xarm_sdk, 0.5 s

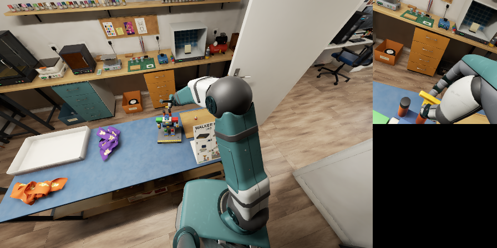R 576 372 1086, -3 37 -93, 99 13 2, 5, tips 15 32 124, 16 61 126, 7 44 67. Base. Head 7 53. Camera 13 183 1686, 59 8 -80, 13 -99 0
arm.set_servo_cartesian([576.2, 372.5, 1085.9, 178.7, -21.5, 98.1])
arm.set_gripper_position(48)
arm.move_thumb(15.4, 32.2, 124.4)
arm.move_index(15.7, 61.3, 125.5)
arm.move_middle(6.7, 43.8, 66.5)
base.move(0.0, 0.0, 0.0)
head.move(7.3, 53.5)

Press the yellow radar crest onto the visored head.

arm.set_servo_cartesian([539.4, 388.0, 1070.5, 179.1, -21.5, 101.3])
arm.set_gripper_position(0)
arm.move_thumb(16.3, 36.9, 123.2)
arm.move_index(16.4, 57.0, 124.3)
arm.move_middle(6.6, 43.7, 66.9)
base.move(0.2, 0.0, 0.0)
head.move(7.4, 53.5)
